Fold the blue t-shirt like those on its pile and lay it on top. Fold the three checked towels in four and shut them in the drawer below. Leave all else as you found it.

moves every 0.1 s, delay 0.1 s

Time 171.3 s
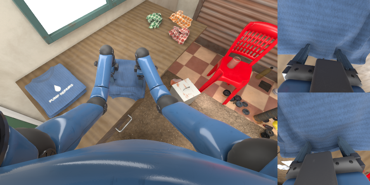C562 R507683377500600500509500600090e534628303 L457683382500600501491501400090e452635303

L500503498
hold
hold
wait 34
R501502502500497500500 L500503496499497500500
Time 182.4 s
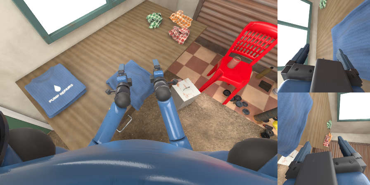C562 R529648373496527596489404526093e556653243 L480648367496527596511596474094e444652243

R510495491510505505500 L502495506510506505500
R510496491509505504500 L502496505509505504500
R509497492508505504500 L502496505508504504500
R509497492508505504500 L501496504508504504500
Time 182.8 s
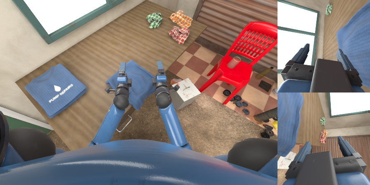C562 R533647369502513599497401513093e558652237 L481646369502513599503599487094e444652241

R508497493507504503500 L501497504507503503500
R504498496 L501499502504502502500
hold
hold
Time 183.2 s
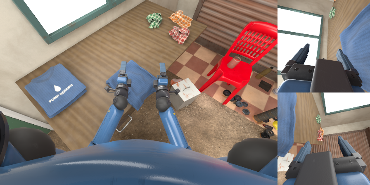C562 R535646367505507600500400507093e559652234 L481646370505507600499600493094e443652240

hold
B500499501
B499496504
B497491508
B496486513
B495481517
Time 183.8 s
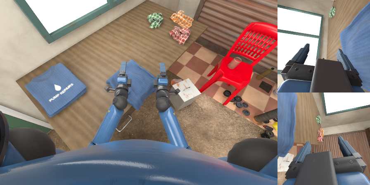C562 R535646367505507600500400507093e561652234 L481646370505507600500600493094e445652239

B494477522
B492473525
B491469529
B491465533
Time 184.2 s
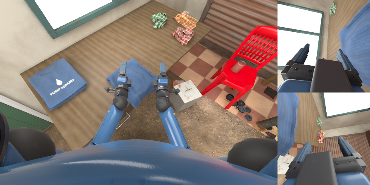C562 R535646367505507600500400507093e561652234 L481646370505507600499600493094e445652238

B490462536
B489458539
B488455542
B488453544
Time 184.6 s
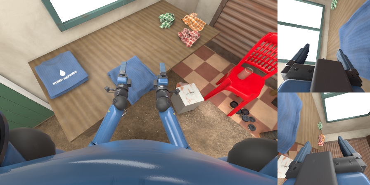C562 R535646367505507600500400507093e562652234 L481646370505507600499600493094e446652238

B488451546
B488449548
B487448549
B486447550
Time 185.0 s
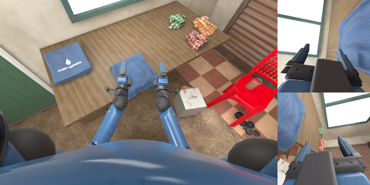C562 R535646367505507600500400507093e562652234 L481646370505507600499600493094e446652238

B486446551
B487445551
B487445550
B487446550
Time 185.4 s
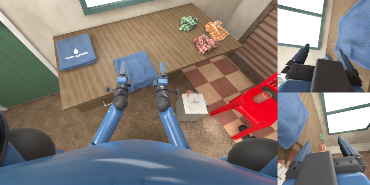C562 R535646367505507600500400507093e562652235 L481646370505507600499600493094e446652239

B487448549
B487449548
B487451546
B488453544
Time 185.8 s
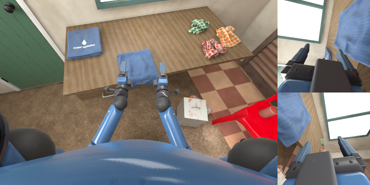C562 R535646367505507600500400507093e562652234 L481646370505507600499600493094e446652238

B489456542
B489458539
B490462536
B491466532
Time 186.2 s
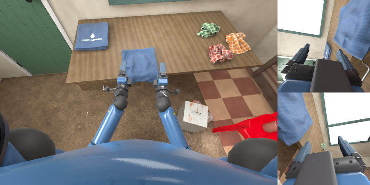C562 R535646367505507600500400507093e561652234 L481646370505507600499600493094e445652239

B492470529
B492473525
B494477521
B495482517
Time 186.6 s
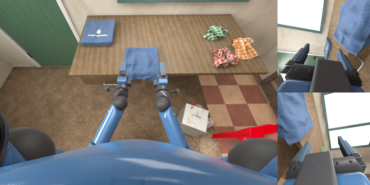C562 R535646367505507600500400507093e560652234 L481646370505507600499600493094e444652239

B496487513
B497491508
B499496504
hold
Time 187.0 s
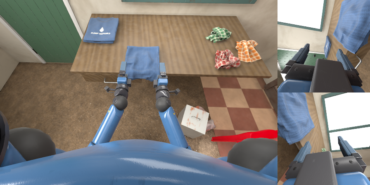C562 R535646367505507600500400507093e559652234 L481646370505507600499600493094e443652240

hold
hold
hold
hold
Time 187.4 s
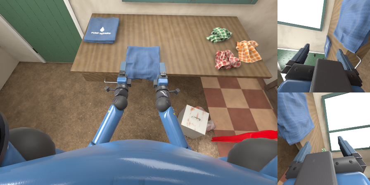C562 R535646367505507600500400507093e559652234 L481646370505507600499600493094e444652240

hold
R500504500e500504500 L500504500e500504500
R500510500e500510500 L500510500e500510500
R500516500e500517500 L500516500e500517500
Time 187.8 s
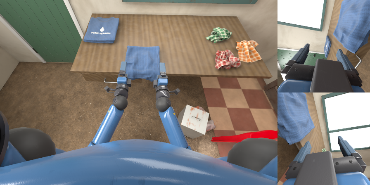C562 R535646367505507600500400507093e559653234 L481646370505507600499600493094e443653240

R500521500e500520500 L500521500e500520500
R500526500e500521500 L500525500e500521499
R500525500e500521500 L500525500e500521499
R500521500e500521500 L500522500e500521500
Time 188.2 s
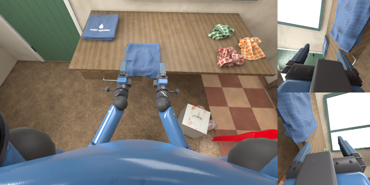C562 R535648367505507600500400507093e559653234 L481647370505507600499600493094e443653240

R500519500e500520500 L500519500e500520500
R500520500e500520500 L500519500e500520500
R500520500e500520500 L500520500e500520500
R500520500e500520500 L500521500e500520500
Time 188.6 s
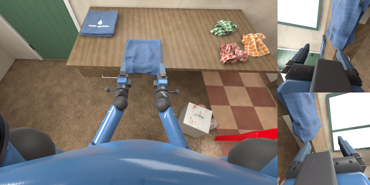C562 R535648367505507600500400507093e559653234 L481647370505507600499600493094e443653240

R500518500e500520500 L500519500e500520500
R500520499e500520500 L500520499e500520500
R500520499e500520500 L500519499e500520500
R500520500e500520500 L500519500e500520500
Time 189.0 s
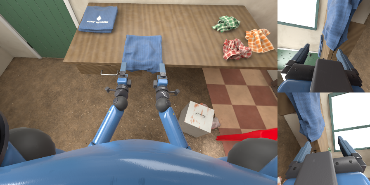C562 R535648367505507600500400507093e559653234 L481648370505507600499600493094e443653240

R500519500e500520500 L500520500e500520500
R500519500e500520500 L500520500e500520500
R500518500e500520500 L500518500e500520500
R500514500e500520501 L500513500e500520501
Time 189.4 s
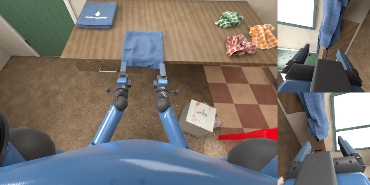C562 R535647367505507600500400507093e559653234 L481648370505507600499600493094e443653240

R500507500e500514501 L500507500e500514501
hold
hold
hold
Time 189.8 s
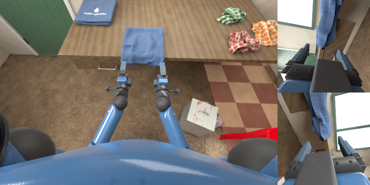C562 R535645367505507600500400507093e559652234 L481645370505507600499600493094e443652240

hold
R500504506 L500504506
R500507512 L500507512
R501508518 L500508517
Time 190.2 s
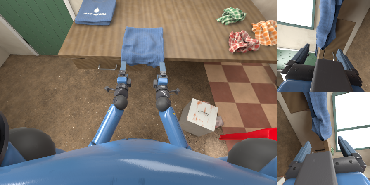C562 R535647369505507600500400507093e558652237 L481647372505507600499600493094e445652242

R501508521 L499508520
R501505523 L500504523
R501502523 L501502524
R501500523 L501500523
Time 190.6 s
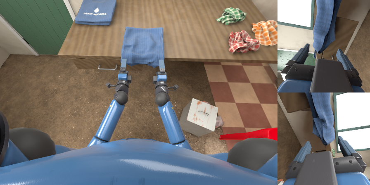C562 R536649378505507600500400507093e555653245 L481649381505507600499600493094e448653250

R501499522 L501500522
R501499519 L501499519
R500499514 L501499514
R500500507 L501499507
